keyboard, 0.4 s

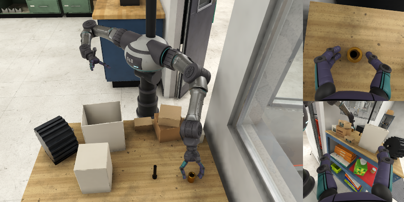R -249 601 968, 60 11 -79, -73 -33 -60, 83, tips 0 -50 96, 8 49 97, -8 49 97. L 160 720 434, 5 83 -55, -100 0 -9, 45, tips 0 29 96, 8 -28 97, -8 -28 97. Camera 1607, 1 65 76, 100 -2 0

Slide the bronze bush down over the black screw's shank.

L> f2 x9 thumb 0 -5 0 index 0 5 0 middle 0 6 0
